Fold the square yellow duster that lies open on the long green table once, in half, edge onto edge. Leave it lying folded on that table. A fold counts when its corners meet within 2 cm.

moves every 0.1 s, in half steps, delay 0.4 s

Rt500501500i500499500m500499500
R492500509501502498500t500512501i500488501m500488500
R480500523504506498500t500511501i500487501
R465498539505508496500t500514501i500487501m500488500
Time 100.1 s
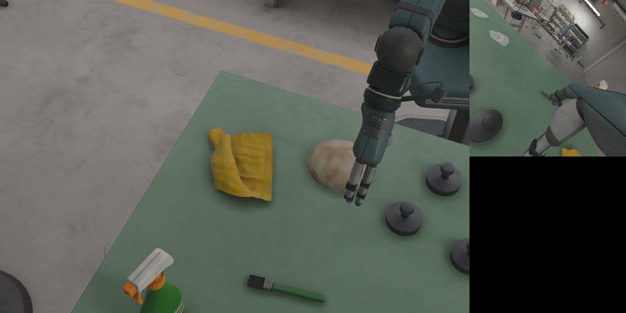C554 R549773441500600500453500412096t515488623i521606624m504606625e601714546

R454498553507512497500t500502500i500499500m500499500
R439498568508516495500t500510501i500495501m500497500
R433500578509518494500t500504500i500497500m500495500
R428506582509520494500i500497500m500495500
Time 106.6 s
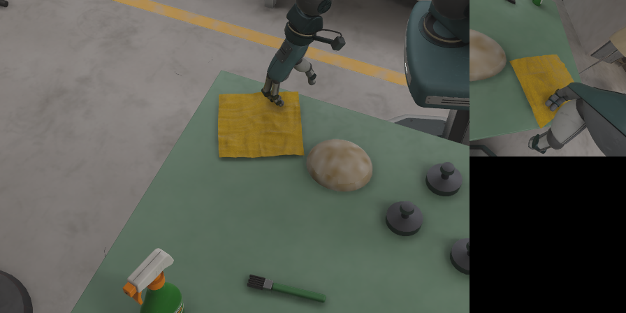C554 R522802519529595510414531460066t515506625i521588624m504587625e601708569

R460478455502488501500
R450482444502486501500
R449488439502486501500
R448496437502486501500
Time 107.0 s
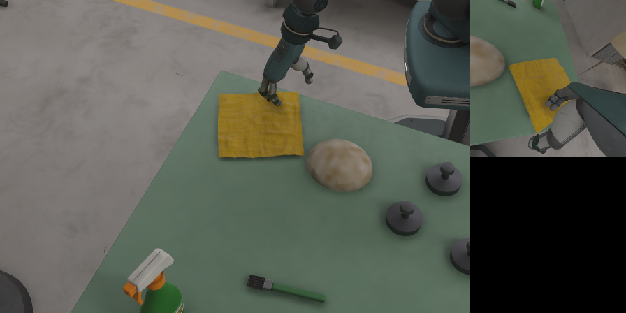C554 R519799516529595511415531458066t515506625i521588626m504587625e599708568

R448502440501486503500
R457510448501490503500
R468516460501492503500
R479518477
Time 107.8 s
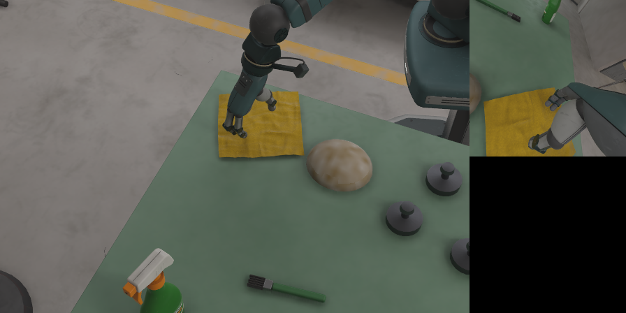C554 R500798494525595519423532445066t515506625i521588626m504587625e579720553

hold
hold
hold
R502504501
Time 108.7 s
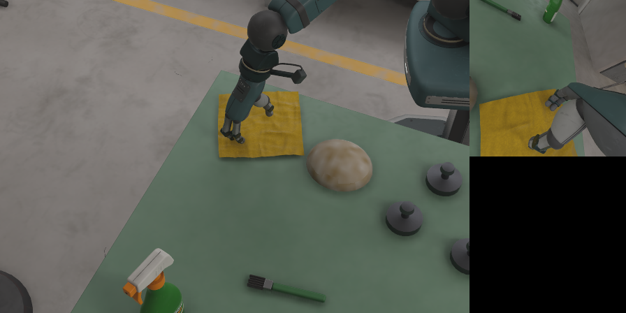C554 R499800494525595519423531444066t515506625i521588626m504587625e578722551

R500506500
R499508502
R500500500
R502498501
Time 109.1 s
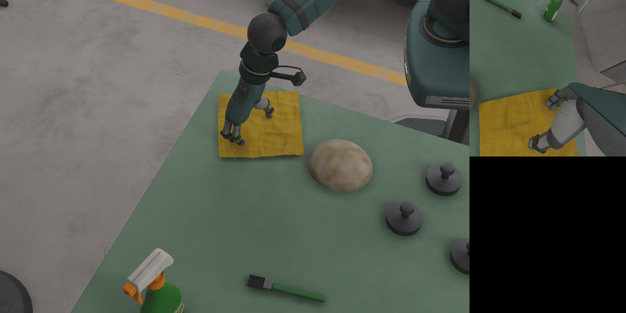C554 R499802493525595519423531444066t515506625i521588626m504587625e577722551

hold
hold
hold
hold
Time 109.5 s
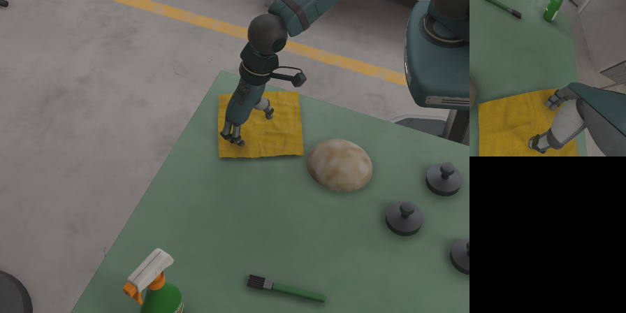C554 R499802493524595519423531444066t515506625i521587626m504587625e577722551

R490502505500502500500
R478504512500504500500
R467504514500506500500
R459504519500508500500
R453504522501510498500
R449502524501510498500
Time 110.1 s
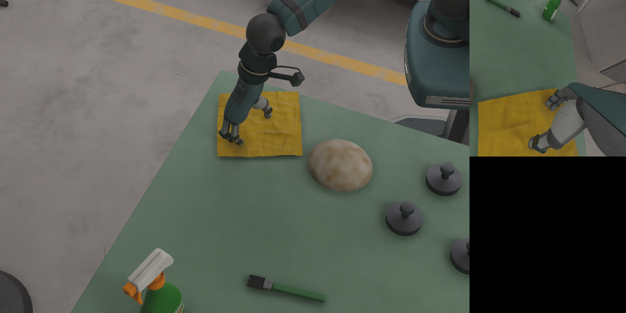C554 R497802494525595519422531445066t515506625i521587626m504587625e577722551

R450504522500510500500
R456504519500508500500i500502500
R465504518500506500500
R474502514500504500500i500503499
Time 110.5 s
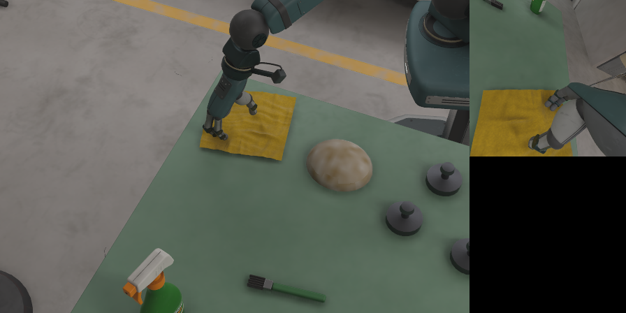C554 R488802498526595517419531450065t515506625i521586626m504587625e572726551

R487502508
Ri500503499
hold
R499502502i500502500
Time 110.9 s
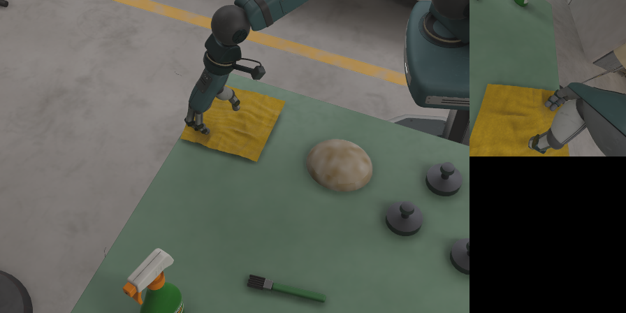C554 R481802501527595515417531454065t515506625i521586626m504587625e566730551

hold
R494502501
R489502502501502498500i500501501
R489502502
R491502503500502500500i500500501
R491490506498508499500
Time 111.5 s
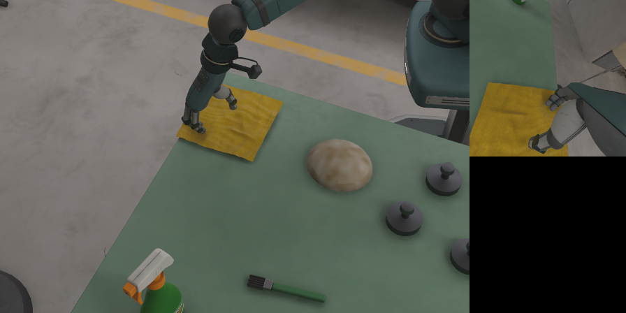C554 R479802502527595515416531455066t515506625i521588625m504587625e565731551

R490478508497516498500
R488474511493526496500
R486480517492532495500i500499500
R484488521491534496500
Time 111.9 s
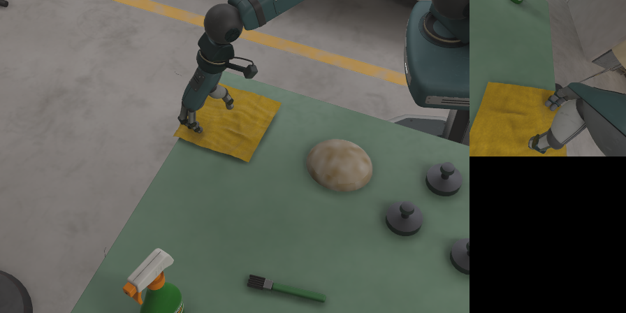C554 R477802502527595515416531456066t515506625i521587626m504587625e564733551

R484492521491536496500
R485496519491536496500
R484502518492536495500
R485504519491536496500
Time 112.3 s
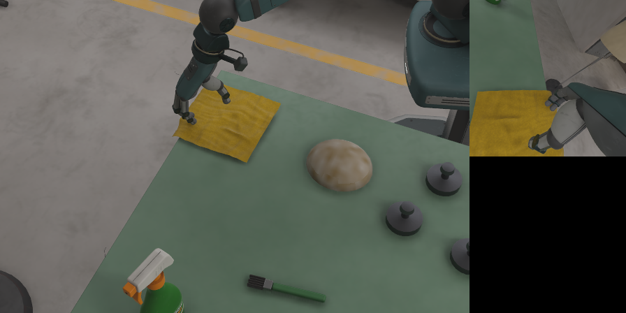C554 R474798504532595505410532470067t515506625i521588626m504587625e563733552

R488508518491534496500
R488510518491534496500
R485516519491536496500
R488524518491536496500
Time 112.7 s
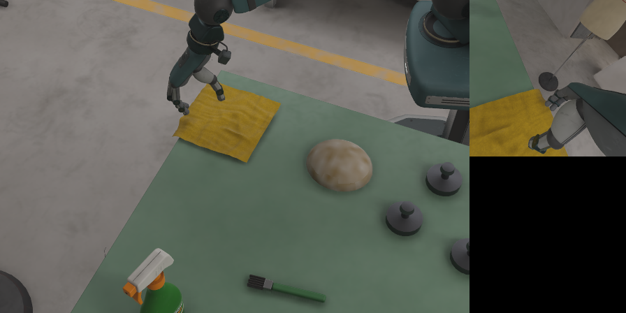C554 R471797508534593489406533493066t515506625i521588626m504587625e562733555

R491534518491534496500
R494540513492524497500
R500542507496514500500
R502526504
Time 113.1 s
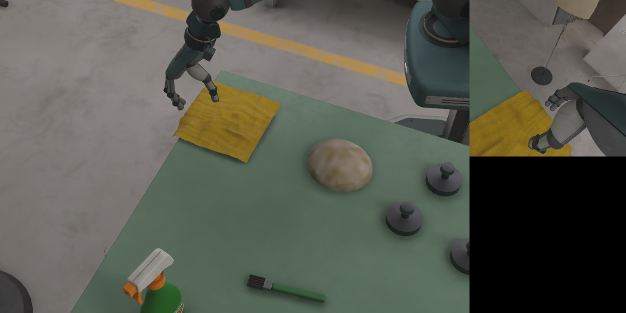C554 R468799511532591473408537516066t515506625i521588626m504587625e561732557

R501508503500502500500
hold
hold
R500498500502500497500t500503500i500497500m500495500
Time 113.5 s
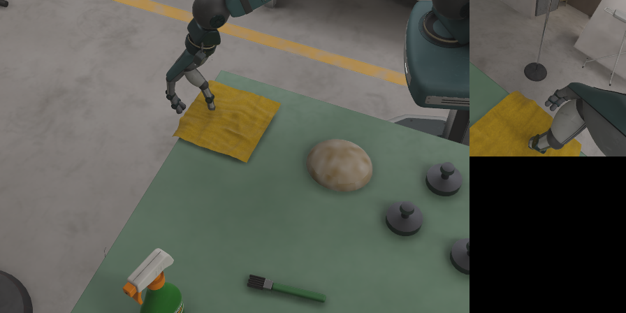C554 R467807513527589462414540531066t515506625i521588626m504587625e561733558

R503498499503500492500
R509500497504500491500m500495500
R515500495503500488500t500503500i500497500m500495500
R515500495503502488500t500503500m500495500
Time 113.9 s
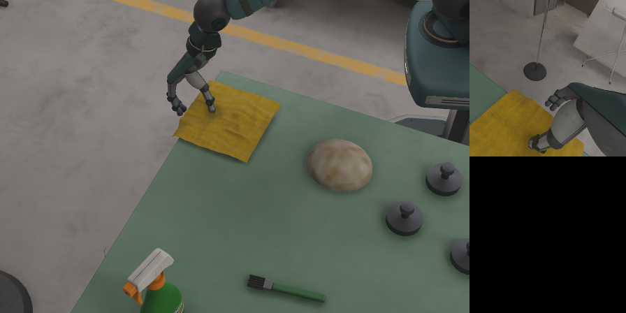C554 R467808513527588462414540532066t515506625i521588626m504587625e561733558

R509500497504500491500i500496500m500495500
R503498499t500503500m500495500
R496496502501500498500t500504500i500496500m500495500
R493496503i500495500m500495500
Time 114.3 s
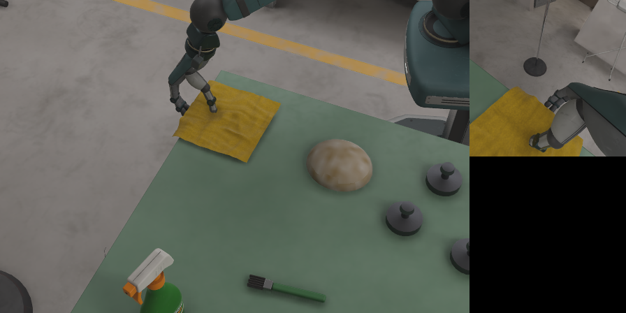C554 R469808513533587464417545533059t515509625i521584626m504582625e559735557

R494498501500502500500t500504500i500494500m500495500
R496498502t500504500i500494500m500495500
R495496504t500505500i500493500m500495500
R495496504t500505500i500493500m500495500
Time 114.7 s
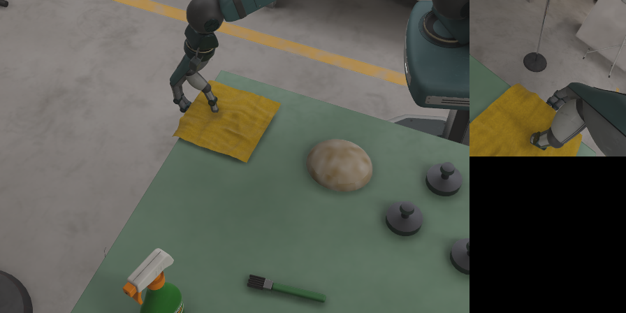C554 R470808513537586465419548534050t515513625i521580626m504575625e558736556

R494496501t500505500i500493500m500495500
R494496501t500506500i500493500m500495500
R495498504500502500500t500506500i500493500m500495500
R495498504t500506500i500493500m500494500
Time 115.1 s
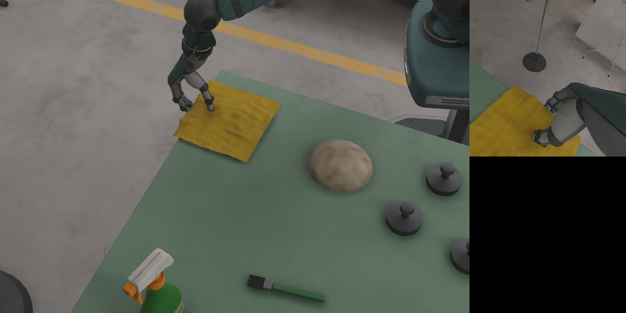C554 R469807513537586465420548534039t515517625i521573626m504569625e557737556

R496496502t499506500i500492500m500494500
R494496501t499506499i500492499m500494499
R493496503t500506499i500492499m500494499
R495498504t500506500i500493500m500495500
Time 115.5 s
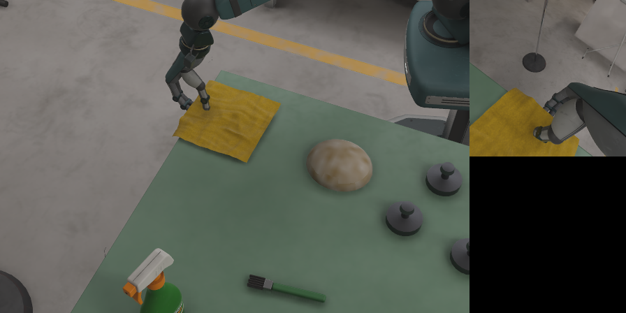C554 R468807514537586465420548535025t516524625i521564626m504563626e556738556

R496496502i500495500m500496500
R497496501500502500500t500504500i500494499m500496500
Rt500506500i500495499m500495500
R502498501499500502500t500506500m500495500
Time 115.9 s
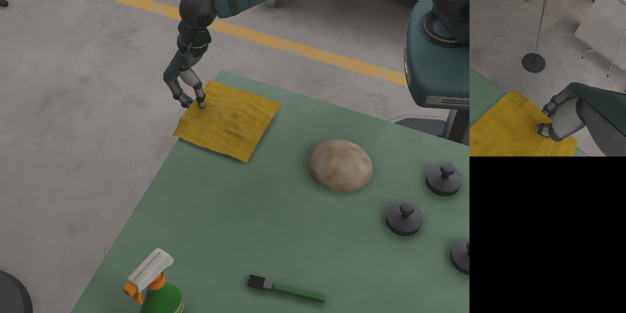C554 R466806514536586465420548535010t515531624i521555626m504556625e555739556

R503496499t500506500m500496500
R506492499498498503500t500508499
R509488497498498506500t500507499i499498499m500499499
R512486496497498508500t501510497i499494498m500497498
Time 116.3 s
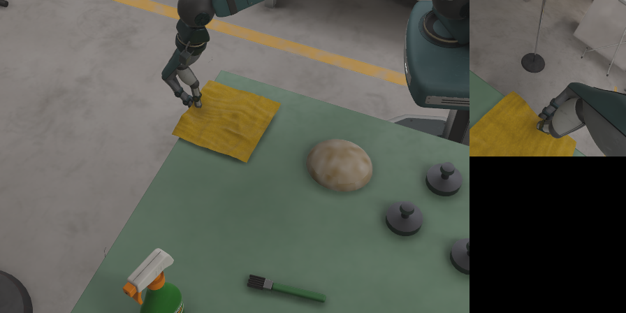C554 R466805515536586464420548536000t515535625i521549625m504551625e555740556

R512484496496500509500t501515495i498490497m500495498
R512488496497500508500t502517493i498488495m500494497
R512490496498498506500
Rt502517494
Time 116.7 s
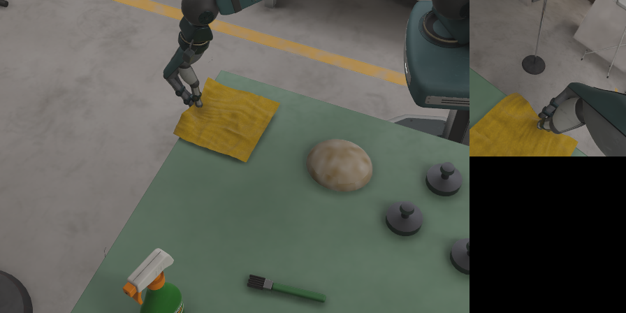C554 R467804514534587464418546535000t515538626i522551626m504548626e558736557

R500498500499500502500
hold
hold
hold
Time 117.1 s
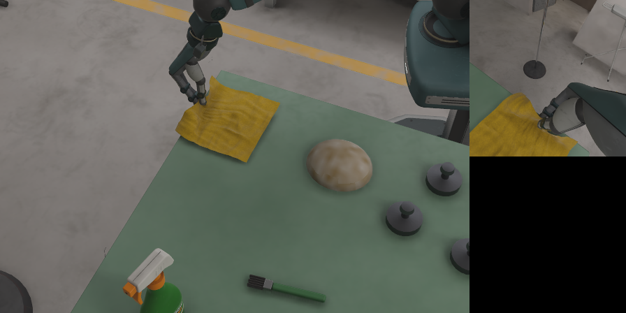C554 R469801513529588462415542533000t514538625i520551626m504547625e562731558

hold
hold
hold
hold
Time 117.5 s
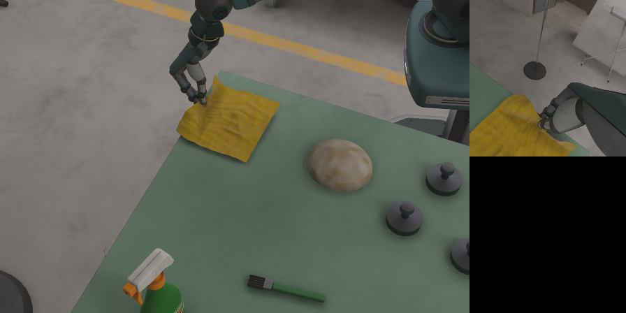C554 R469801513528588462415542533000t514538625i520551626m503547625e563730558

hold
hold
hold
hold
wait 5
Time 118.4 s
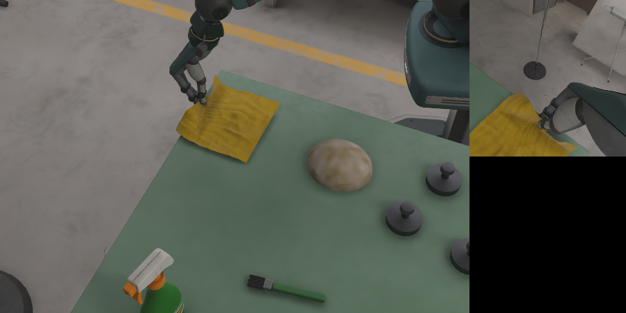C554 R469801513528588462415542533000t514539625i520551626m503547625e563730558

hold
hold
hold
hold
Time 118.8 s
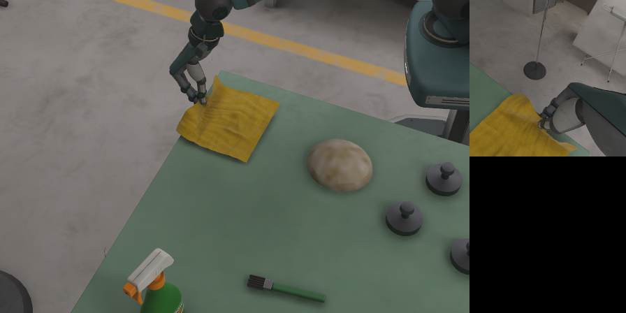C554 R469801513528588462415542533000t514539625i520551626m503547625e563730558

hold
hold
hold
hold
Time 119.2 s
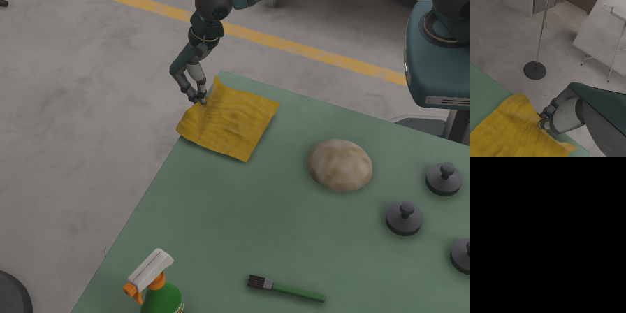C554 R469801513528588462415542533000t514539625i520551626m503547625e563730558

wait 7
R511490490503484502500
R526480481506470506500
R545476472505464510500
R559478464504464512500
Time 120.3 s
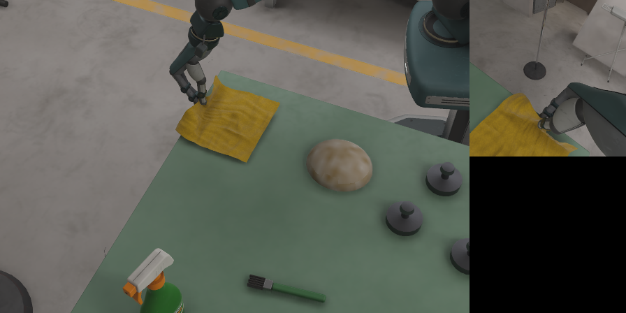C554 R469801513528588462415542533000t514539625i520551626m503547625e563730558

R573488461501468517500
R583498461496472521500
R585508464490478527500
R580518468485486531500
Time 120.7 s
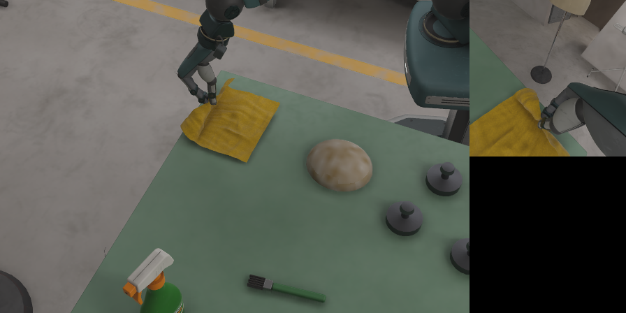C554 R476797509530591472408535515000t514539625i520551626m503547625e567727558

R564526479479496529500
R546526487475502527500
R528518494475508524500
R514508500475510520500
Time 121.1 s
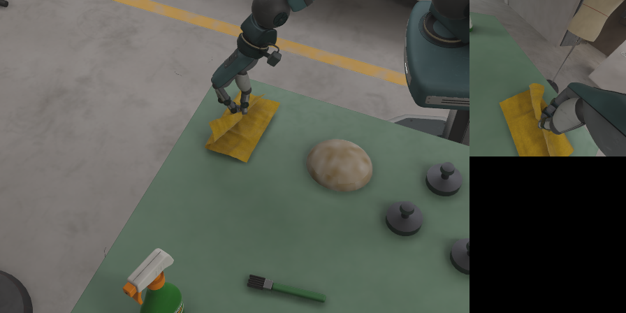C554 R493798501518594473402518495000t514539625i520551626m503547625e583716560

R506504502485506512500
hold
hold
hold
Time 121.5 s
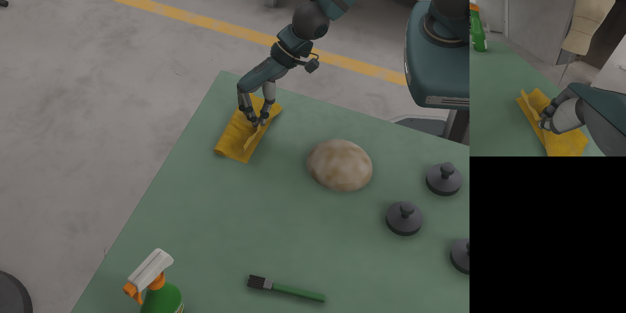C554 R501802498499590456400497497000t514539625i520551626m503547625e594711564

hold
hold
hold
R495496504497502505500
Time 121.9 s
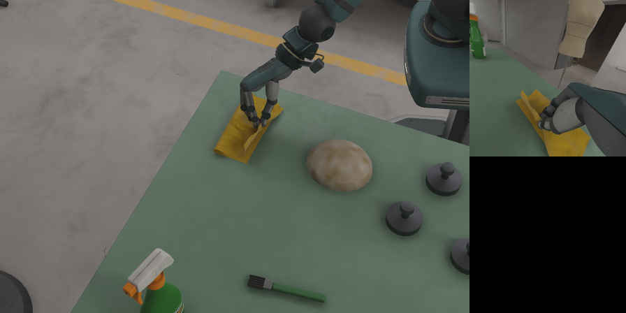C554 R501802498495588452400493498000t514539625i520551626m503547625e595710565

R491494506493502510500
R493500507493502510500
R494504506496502507500
hold
R499502502499500502500
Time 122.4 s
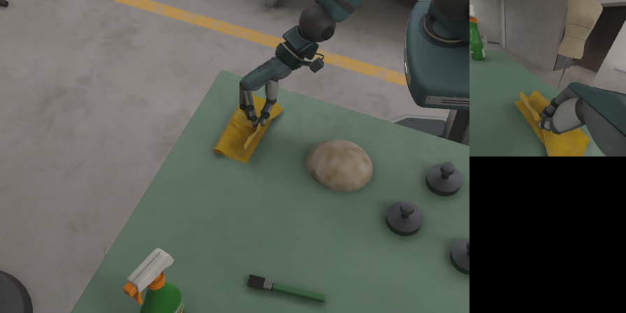C554 R501802498492587451400491499000t514539625i520551626m503547625e595710565

R500500500
hold
hold
hold
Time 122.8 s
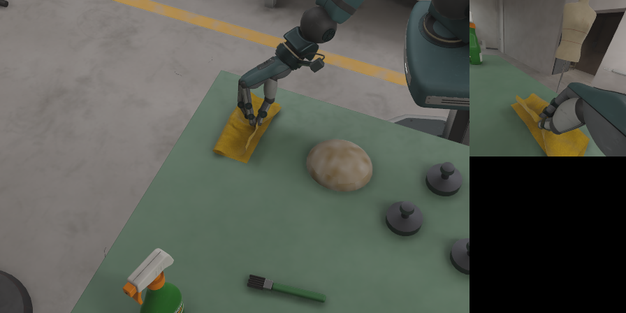C554 R499802499488585449401487500000t514539625i520551626m503547625e595710565

hold
hold
Rt502512496i501493497m501500499
Rt502500498i501504499m500510500
R500498500t501491499i501512500m500516500
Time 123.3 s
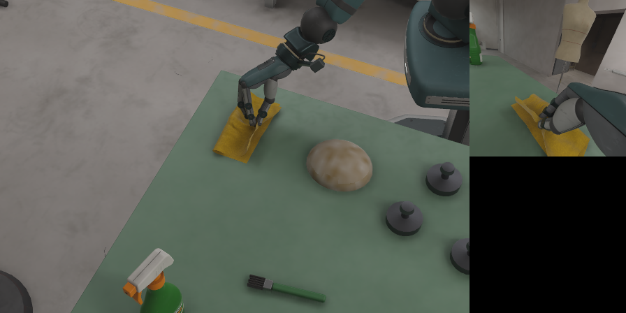C554 R499802499488585448401486500000t514539625i520551626m503547625e595710565

Rt500487500i500515500m500514501
Ri500513500m500512500
Rt500494500i500506500m500506500
hold
hold
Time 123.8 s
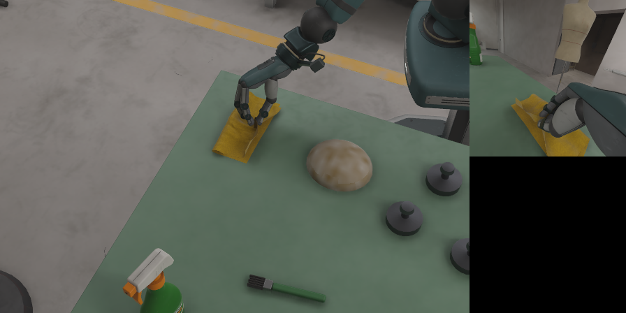C554 R499802499488585448401486500007t515536624i521557625m504558625e595710565

hold
R500496500
R503494499
R506494499
R510496495500498500500
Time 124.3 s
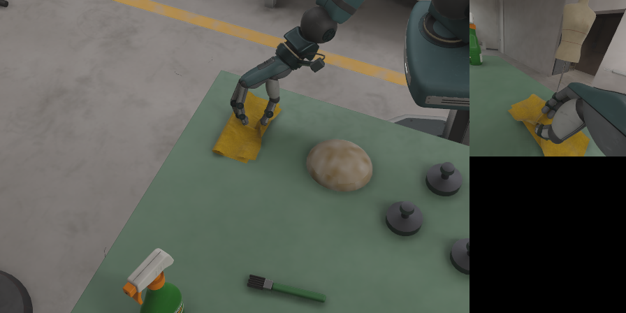C554 R499802499488585448401486500024t515527624i521567625m504566625e595710565

R517494492500496500500
R524490492500496500500
R529484492500496500500
R533474500500496500500
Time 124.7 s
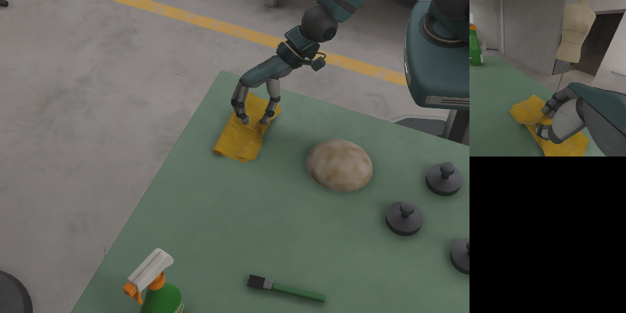C554 R500801499488585448401486500024t515527624i521567625m504566625e595710566

R534460510
R537446524
R537436536500502500500
R534432543501504498500
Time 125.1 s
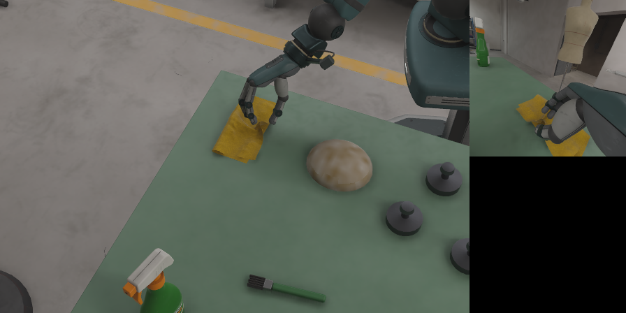C554 R505799497489585448401486497024t515527624i521567625m504566625e599709567

R531434548501506498500
R525446542500506500500
R519458534500504500500
R509476520
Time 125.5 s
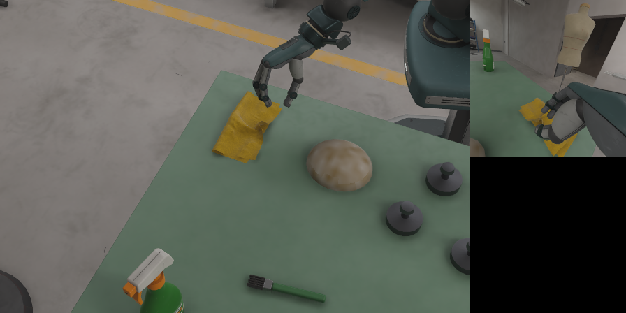C554 R512788502489585448401485497024t515527624i521566625m504566625e611706575

hold
hold
hold
R497502491504498498500t500496500i500504500m500505500
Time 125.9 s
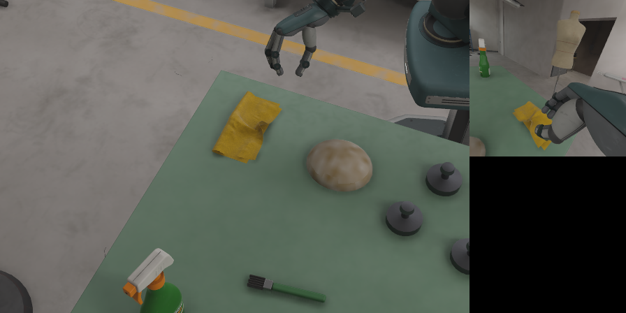C554 R518776510487584448401486501024t515527624i521566625m504566625e624705583

R492506483509494494500t500484500i500516500m500515500
R489512474515490491500t500480500i500520500m500519500
R488514466518486490500m500516500
R486518460519484489500
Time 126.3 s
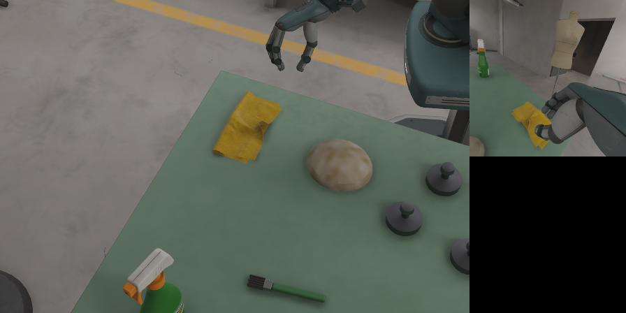C554 R518775512487585449401486501024t515527624i521566625m504566625e625705583

R484520459520482487500
R483522456523482486500
R484522454522480488500
R484524454520480487500
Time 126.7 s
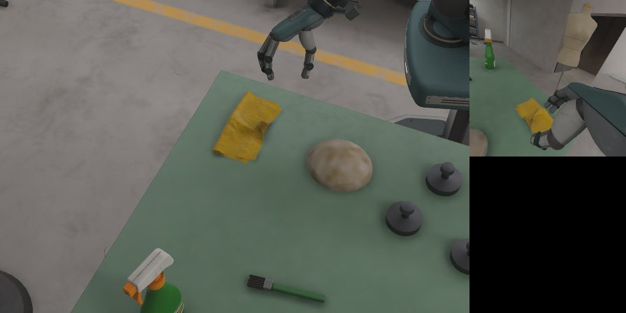C554 R517777507496590457401492493060t515510624i521585626m504584625e618705579

R486526455520482487500
R483528456520480487500
R484530454520480487500
R486536455519480486500
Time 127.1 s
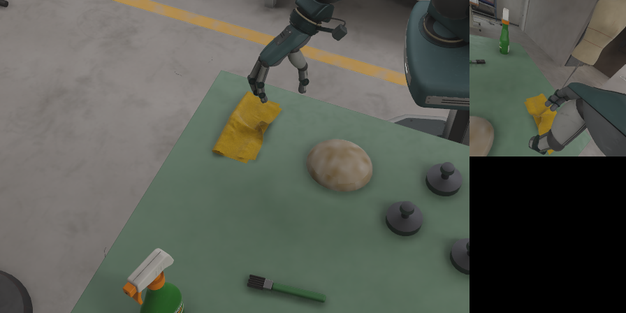C554 R514781499509595471402503481066t515506624i521587625m504587625e605707570

R487540458518482488500
R488538466514484490500
R492536476510488492500
R497528486505494496500
